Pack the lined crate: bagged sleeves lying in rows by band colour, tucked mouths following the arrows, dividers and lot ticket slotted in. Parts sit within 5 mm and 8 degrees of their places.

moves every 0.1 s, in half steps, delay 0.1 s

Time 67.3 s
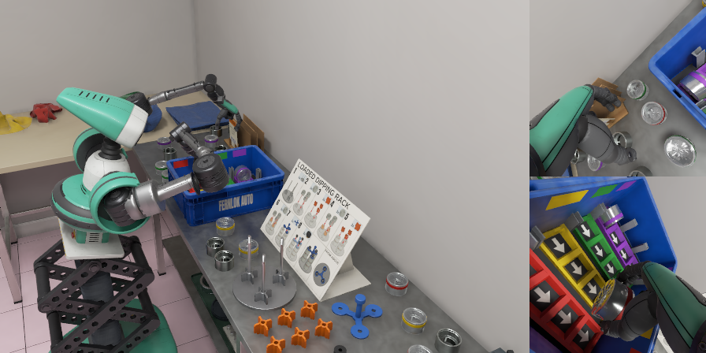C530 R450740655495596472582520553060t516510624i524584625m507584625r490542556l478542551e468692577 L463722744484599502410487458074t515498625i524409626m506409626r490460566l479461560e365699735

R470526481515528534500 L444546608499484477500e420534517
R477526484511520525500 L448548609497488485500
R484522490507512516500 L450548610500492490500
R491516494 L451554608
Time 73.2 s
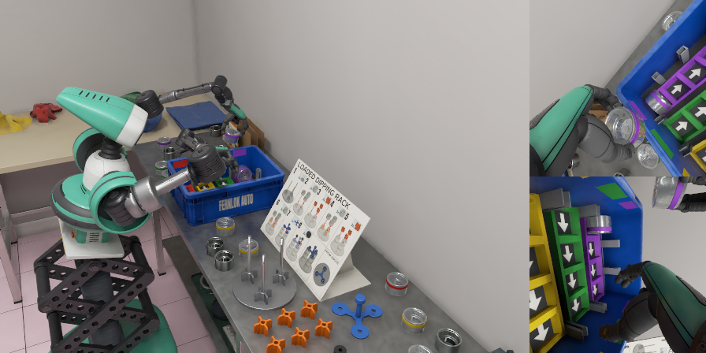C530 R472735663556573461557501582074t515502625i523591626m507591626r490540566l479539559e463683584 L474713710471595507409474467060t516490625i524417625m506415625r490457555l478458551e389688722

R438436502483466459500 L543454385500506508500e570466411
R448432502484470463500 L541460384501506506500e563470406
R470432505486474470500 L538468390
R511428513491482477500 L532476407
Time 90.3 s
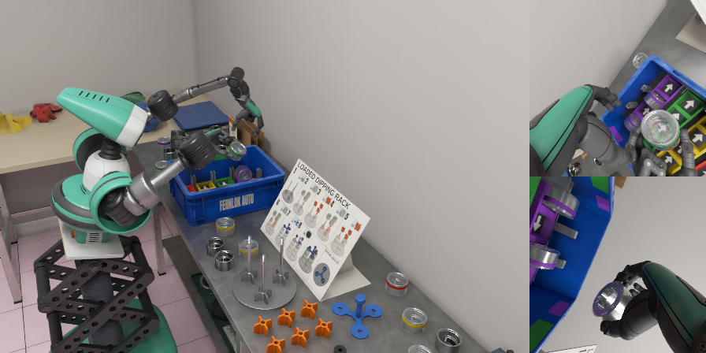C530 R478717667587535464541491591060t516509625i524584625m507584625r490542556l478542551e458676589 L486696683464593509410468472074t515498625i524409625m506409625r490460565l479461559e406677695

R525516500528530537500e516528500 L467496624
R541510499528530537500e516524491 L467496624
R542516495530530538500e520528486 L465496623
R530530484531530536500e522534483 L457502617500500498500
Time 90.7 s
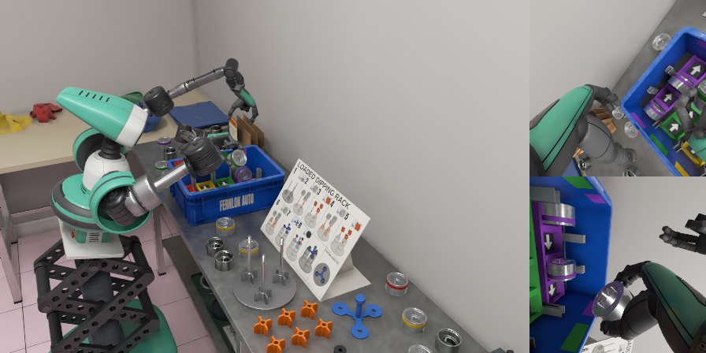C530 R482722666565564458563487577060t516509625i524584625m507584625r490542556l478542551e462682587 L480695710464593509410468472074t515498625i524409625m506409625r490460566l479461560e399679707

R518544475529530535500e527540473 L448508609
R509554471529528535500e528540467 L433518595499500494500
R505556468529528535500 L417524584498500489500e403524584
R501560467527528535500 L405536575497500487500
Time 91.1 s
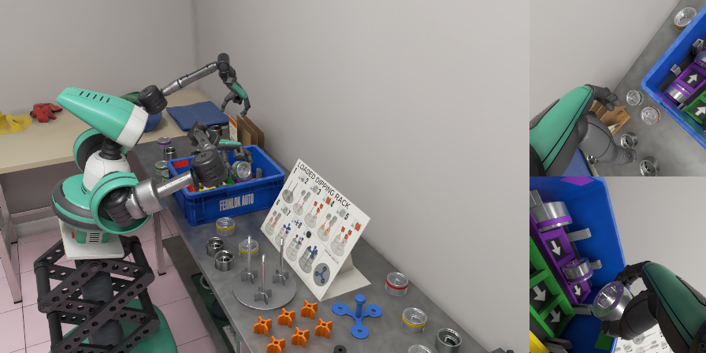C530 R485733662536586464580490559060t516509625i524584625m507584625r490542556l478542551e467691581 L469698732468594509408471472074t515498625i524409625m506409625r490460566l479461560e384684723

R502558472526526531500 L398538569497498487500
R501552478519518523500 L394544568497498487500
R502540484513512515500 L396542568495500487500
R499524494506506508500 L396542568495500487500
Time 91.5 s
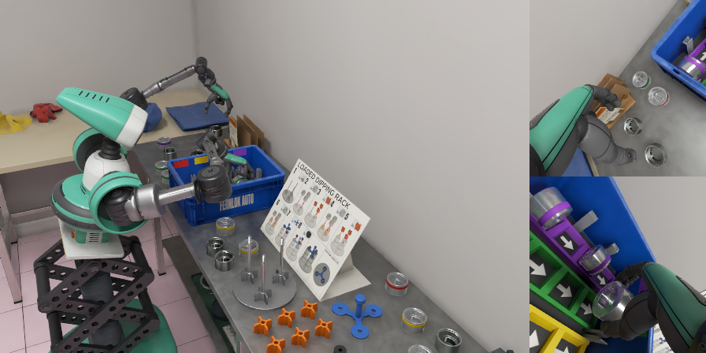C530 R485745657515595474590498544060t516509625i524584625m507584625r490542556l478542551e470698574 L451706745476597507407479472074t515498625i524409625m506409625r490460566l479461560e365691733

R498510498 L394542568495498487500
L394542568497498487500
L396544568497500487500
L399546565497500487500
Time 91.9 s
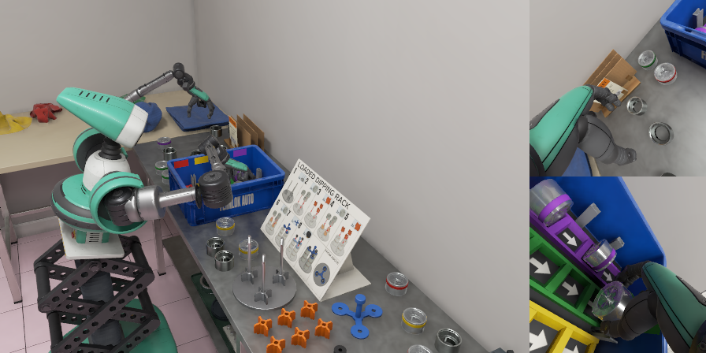C530 R484749656511597477591500542060t516509625i524584625m507584625r490542556l478542551e470700573 L430715760486599504405488472074t515498625i524409625m506409625r490460566l479461560e341703737

L399552563496500489500
L402560560498500491500
L403566556497500493500
L405570554499498496500e435530469
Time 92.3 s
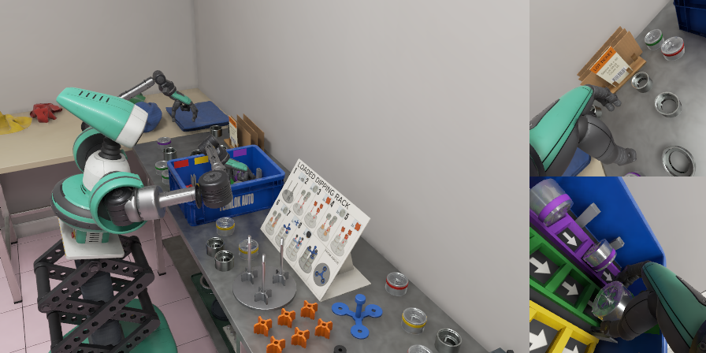C530 R484749656511597477591500542060t516509625i524584625m507584625r490542556l478542551e470700573 L410726773494600502404495472074t515498625i524409625m506409625r490460566l479461560e321711733

L408570553499498496500e446530469
R500498500e498494500 L415570550499500496500e455526471
L422564544499500496500e465518475
L439552531501500496500
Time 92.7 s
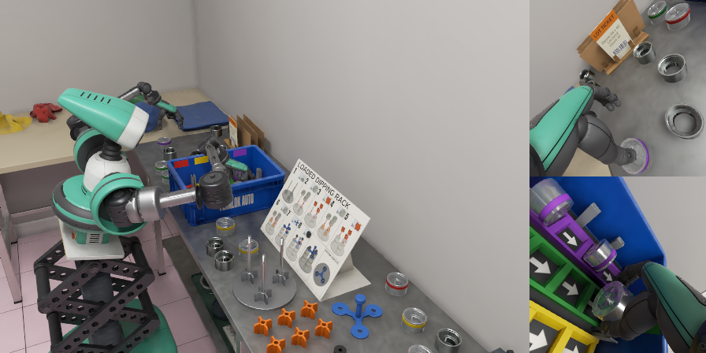C530 R485749656511597477591500542060t516509625i524584625m507584625r490542556l478542551e471700573 L392741785498600500404498471074t515498625i524409625m506409625r490460566l479461560e309717727

L458544521
L483522511
L495506503500500500500
hold
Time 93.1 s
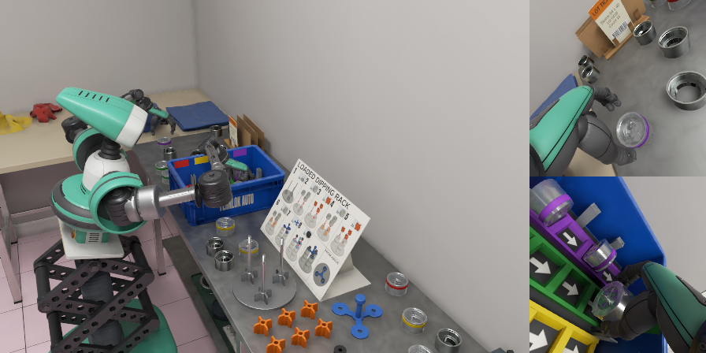C530 R485749656511597477591500542060t516509625i524584625m507584625r490542556l478542551e470700573 L383750790500600500404500472074t515498625i524409625m506409625r490460566l479461560e306718724

hold
hold
hold
R500494500
hold
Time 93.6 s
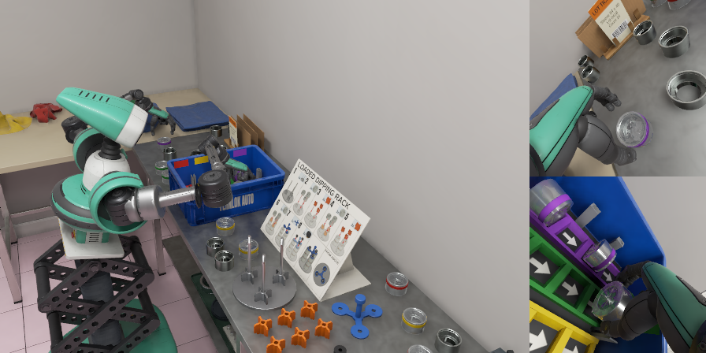C530 R485749656511597477591500542060t516509625i524584625m507584625r490542556l478542551e470700573 L383750790500600500404500472074t515498625i524409625m506409625r490460566l479461560e306718724

hold
hold
R501506496 L500510500
R504518493 L500524498
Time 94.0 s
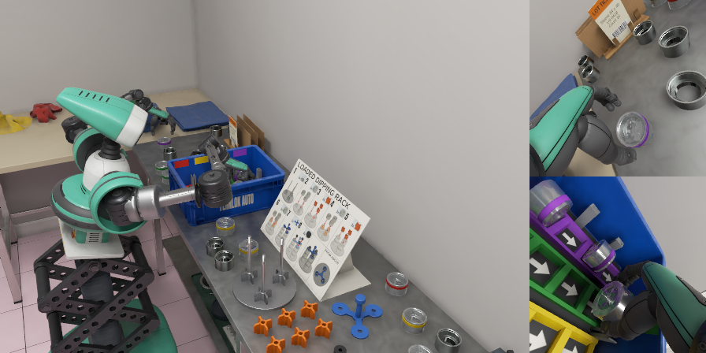C530 R485749656511597477591500542060t516509625i524584625m507584625r490542556l478542551e470700573 L383750790500600500404500472074t515498625i524409625m506409625r490460566l479461560e306718724

R506532491 L500538498
R506538493 L500544498
R501532494 L500534498
R500520498t501527496i498486499m499487498 L500522498t500498500i500503500m500503500
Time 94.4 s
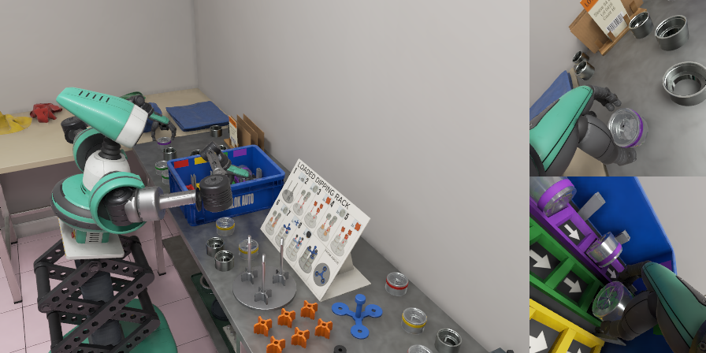C530 R486756655511597477591500542060t516509625i524584625m507584625r490542556l478542551e471703572 L383758790500600500404500471074t515498625i524409625m506409625r490460566l479461560e305719723

R498506500t500509500i499495500m500495500 Lt500496500i500506500m500505500
R498500500500500502500t500499500i500501500m500501500 Lt500496500m500505500
Rt500499500 Lt500496500i500506500m500505500
R500496500500500500500t500499500i500502500m500502500 Lt500496500i500501500m500500499
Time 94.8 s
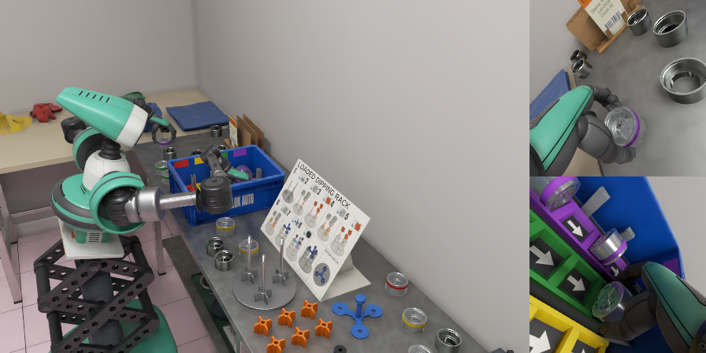C530 R486758654510597476591500542064t516507625i524586626m507585626r490542556l478542551e471704571 L383760790500600500404500472066t515494625i524414625m506413625r490460566l479461560e305719723

Rt500498500i500502500m500502500 Lt500496500m500499500
Rt500498500i500503500m500502500 Lt500501500i499501500m500501500
Ri500502500 Lt500494500i499505500m500505500l500500499
L500500500t500487499i499509500m500509499r500500497l501500497
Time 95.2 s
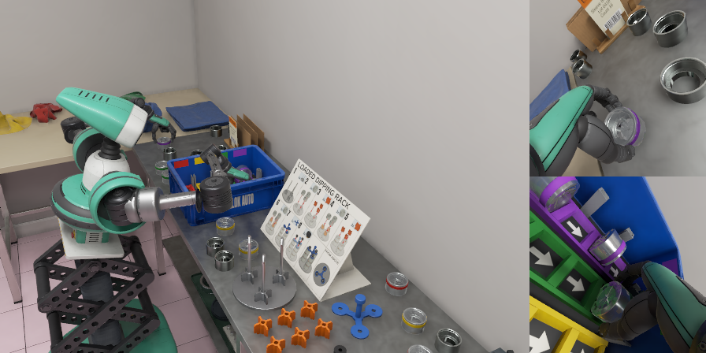C530 R486757655511597476591500542068t516505625i524589626m507588625r490542556l478542551e471704571 L383760790500600500404500472063t515493625i524415625m506414625r490460566l479461560e304719723

Ri500499500 Lt501481498i499511499m500510498
Lm500509499r500500497
Lt501480498i499511499m500510499r500500497l501500497
Ri500499500
Lr500500497
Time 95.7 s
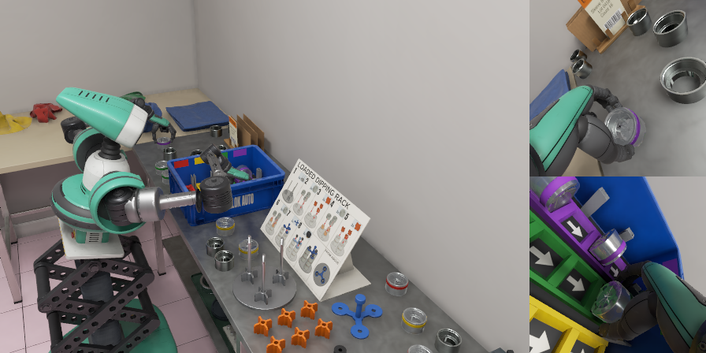C530 R486757655511597476591500542068t516505625i524588626m507588625r490542556l478542551e471704571 L383760790500600500404500472060t515491624i524417625m506416625r490460561l480461555e304719723

Rm500499500 Lr500500497l500500498
hold
hold
Lr499499498l500499499
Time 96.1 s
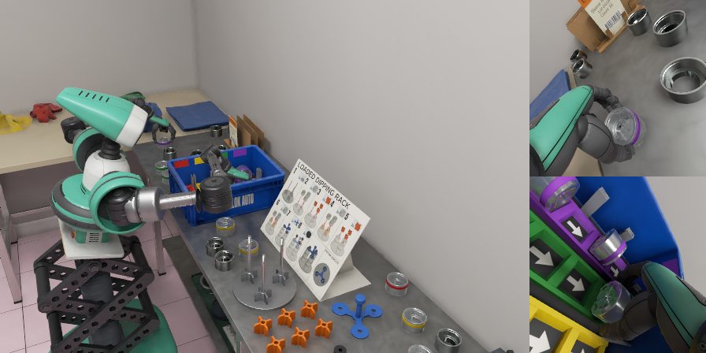C530 R486757654511597476591500542068t516505625i524588626m507588625r490542556l478542551e471704571 L383760790500600500404500472060t515491624i524417625m506416625r491460558l479461553e304719723

R500498500 L500498500
R500490500 L500490500
R500478500 L503478497r500499499l500499499
R500468498r500498503l500499501 L517462488
R498462498t499497500i500504500m500504500r500498506l501498505e497478497 L533448473
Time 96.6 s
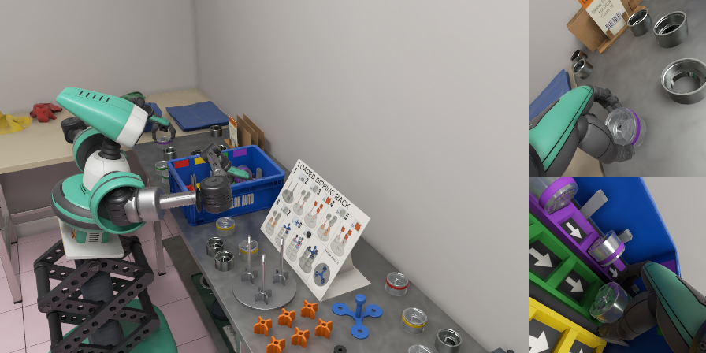C530 R486755655511597476591500542068t516505625i524588626m507587625r490542556l478542551e471703571 L384758790500600500404500471060t515491624i524417625m506416625r490459557l478460552e305718723

R500466498r500499505l500499504 L553442455500500502500r500499499l500499499
R500476498r500500503l501499506 L572442439e515494514
R500490498r500500502 L586450428500500502500e527496518
Rr500500502l501499504 L594452423502500502500
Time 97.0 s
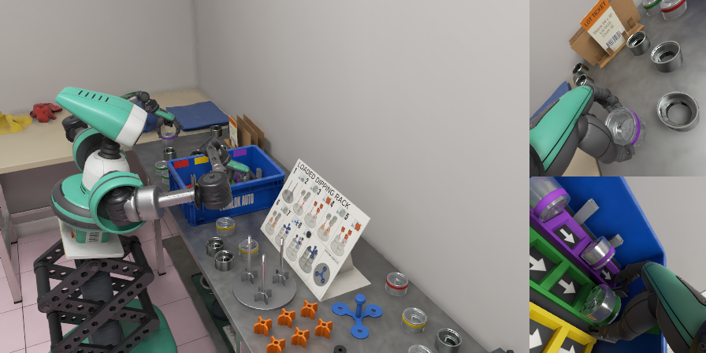C530 R486749655511597477591500542074t515502625i524591626m507591625r490541562l478540556e471700571 L395747779499600500404499471060t515491624i524417625m506416625r490458556l478458551e308717726

Rr500500502l500500502 L596454422
Rr500500502 L595454419500500502500
Rr500500502l500500501 L595454419
Rr500500502 L594454421500502502500
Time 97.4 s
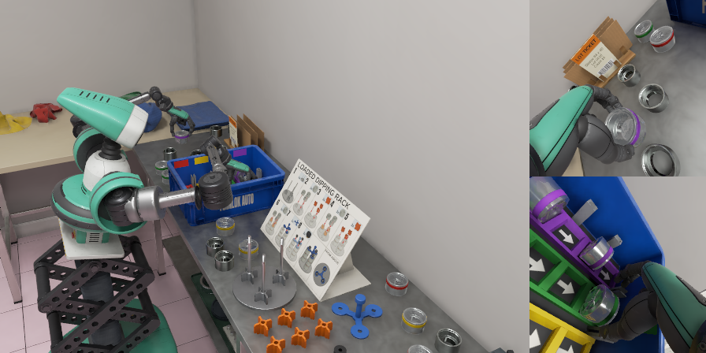C530 R486749655511597477591500542075t515502625i524591626m507591625r490541564l478539559e471700571 L415738762497600501404497471060t515491624i524417625m506416625r490458556l478458551e318713732

L596456422
L594456421502500502500e582468527
L594454421502500502500e589462523
R498496500 L594452421e595458516
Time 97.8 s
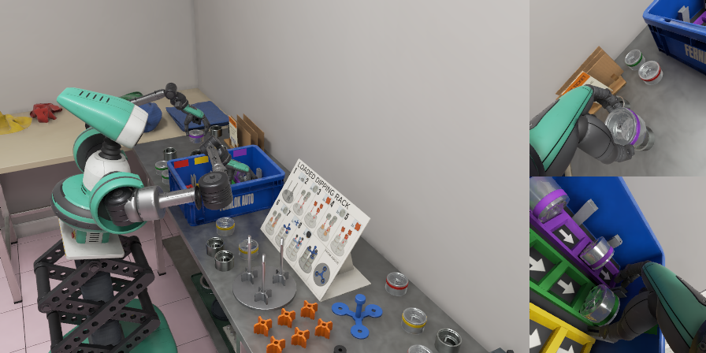C530 R486749655511597476591500542075t515502625i524591626m507591625r490541566l479539560e470700571 L434729746495600501404496472060t515491624i524417625m506416625r490458556l478458551e336706737

R493492503497496495500 L592456421500500502500e599460508
R488482509492490490500 L593456419e601458497
R475468519486480482500e497486514 L591458418e603456489
R465454527481474477500e487468540 L589456416502500500500e604456477
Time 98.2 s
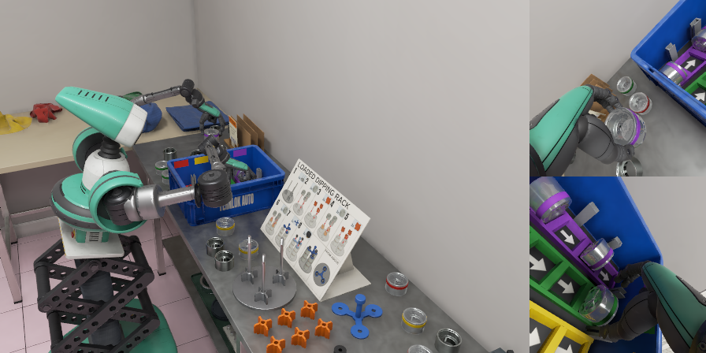C530 R485747655515596474589498545075t515502625i524591626m507591625r490541566l479539560e470698573 L451722731493600501404494472060t515491624i524417625m506416625r490458556l478458551e352700737

R458446531478470472500 L589458416e601458470
R457440535475466467500 L589456416
R452434538473464465500 L587456415
R446432537473464467500 L588458413
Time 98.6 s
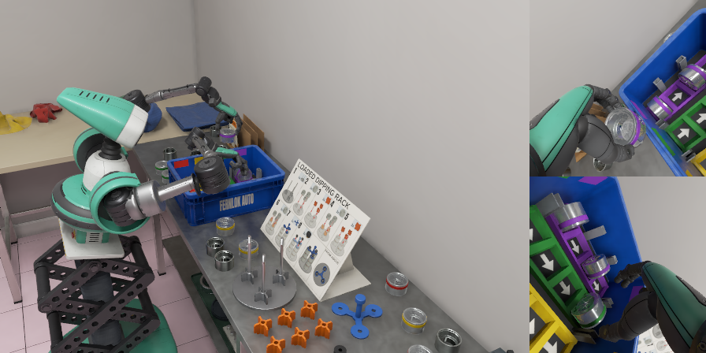C530 R477734663542583465574491567075t515502625i524591626m507591625r490541566l479539560e465688584 L472713711492600502404493472060t515491624i524417625m506416625r490458556l478458551e379689728

R444426538475464467500 L588458413500500500500e594464429
R448420537475464467500 L588456413e589464418
R469418528475466467500 L585456415e587470407
R494420515475466467500 L579460416502500500500e582476396
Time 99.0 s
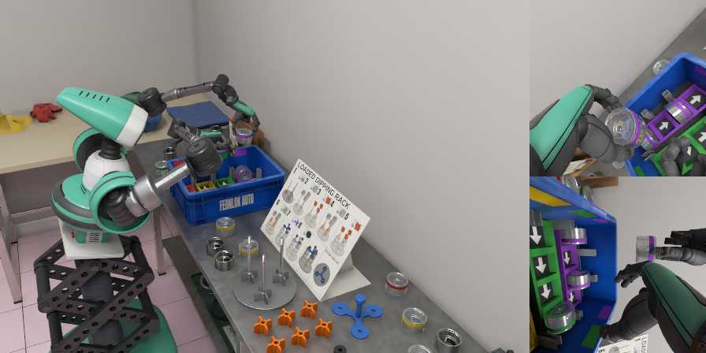C530 R468718671569563465551491585075t515502625i524591626m507591625r490541566l479539560e457677591 L490704693491600501404492472060t515491624i524417625m506416625r490458556l478458551e398682711

R525428500476466470500 L555470420503500507500e567478396
R544436488478470472500 L523478427505502515500
R540454487484478480500 L479490438506502526500
R527470492489486487500 L450498450509502533500
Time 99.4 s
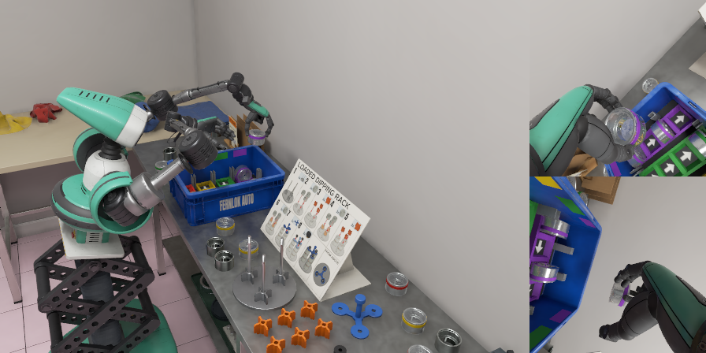C530 R473704671586544473532497595075t515502625i524591626m507591625r490541566l479539560e457673585 L499700678485599503405487472060t515491624i524417625m506416626r490458556l478458551e408679695

R513484497495492493500 L444502467508502528500
L455504479505502522500
L474502490
hold
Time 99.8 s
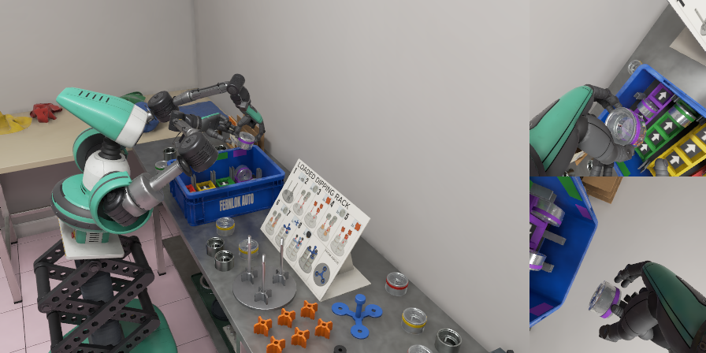C530 R477700670590537477525500597075t515502625i524591626m507591625r490541566l479539560e457672580 L488700670465593509409469472060t515491624i524417625m506416626r490458556l478458551e409678689

hold
L498498500500500502500
L498498500
hold
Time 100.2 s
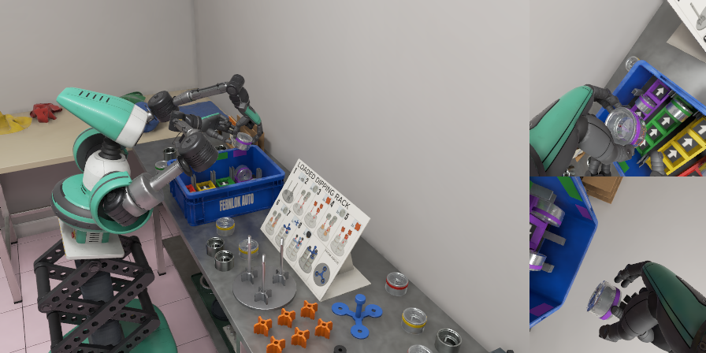C530 R477700670590537477525500597075t515502625i524591626m507591625r490541566l479539560e457672580 L488701670465593509409468472060t515491624i524417625m506416626r490458556l478458551e409678689

hold
hold
R498500500
hold
hold
R498500500
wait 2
R508502502
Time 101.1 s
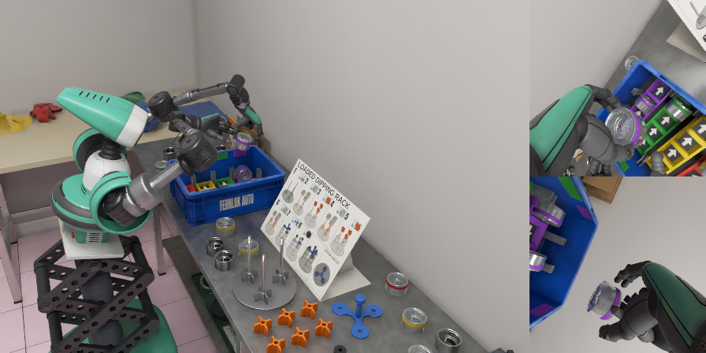C530 R477700670590537477525500597075t515502625i524591626m507591625r490541566l479539560e457672580 L488701670464593509409468472060t515491624i524417625m506416626r490458556l478458551e409678689

R519506504e500500500
R534512506498500500500
R540514505
R535514500
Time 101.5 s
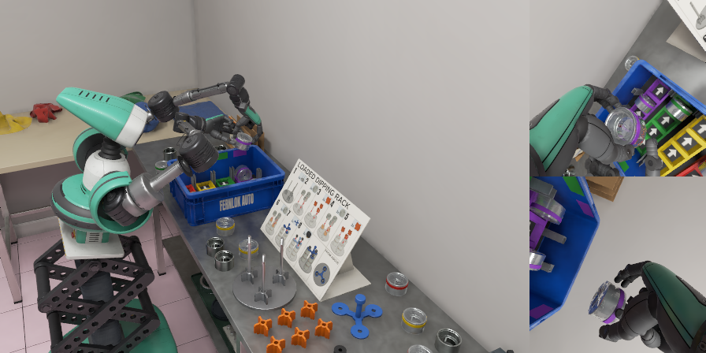C530 R483703672590537476525501597075t515502625i524591626m507591625r490541566l479539560e458673580 L488701670464593509409468472060t515491624i524417625m506416626r490458556l478458551e409678689

R523508497t500501500i500498500m500497500
Rt500503500i500496500m500495500
R500500498i500496500
Rt500503500i500495500m500495500
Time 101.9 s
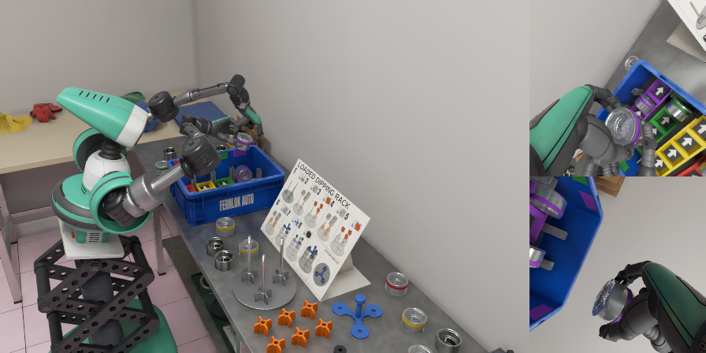C530 R487704671590537477525501597070t515503625i524589626m507588625r490541566l479539560e459674579 L488701670464593509409468472060t515491624i524417625m506416626r490458556l478458551e409678689

Rt500503500i500495500m500495500
Ri500495500m499500500
Rt500503500i500495500m500501500
R498498500t500504500i499498500m500497499
Rt501518499i499491499m500489498r500500498l500500498
